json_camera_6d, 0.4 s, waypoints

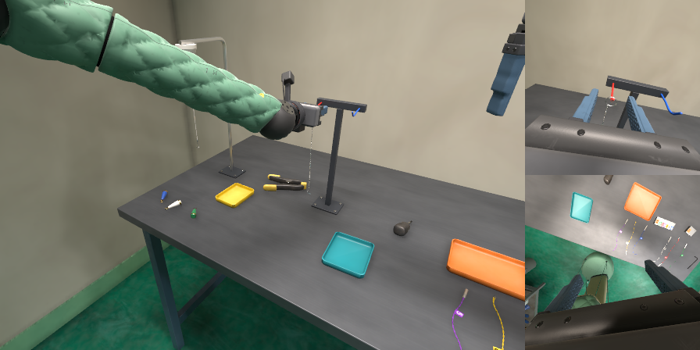R 366 -91 376, 0 87 49, 100 -1 1, 110. L 141 -183 794, 54 -30 79, 84 27 -48, 50. Camera 1422, 0 -87 -49
{"right": {"position": [0.366, -0.091, 0.376], "rotation": [-0.010, -0.487, 0.873, 1.000, -0.006, 0.008], "gripper": 0.110}, "left": {"position": [0.141, -0.183, 0.794], "rotation": [0.066, -0.917, -0.394, 0.838, 0.265, -0.477], "gripper": 0.050}}

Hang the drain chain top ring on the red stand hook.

{"right": {"position": [0.366, -0.091, 0.376], "rotation": [-0.010, -0.488, 0.873, 1.000, -0.007, 0.008], "gripper": 0.110}, "left": {"position": [0.127, -0.186, 0.769], "rotation": [0.065, -0.916, -0.395, 0.838, 0.265, -0.478], "gripper": 0.050}}
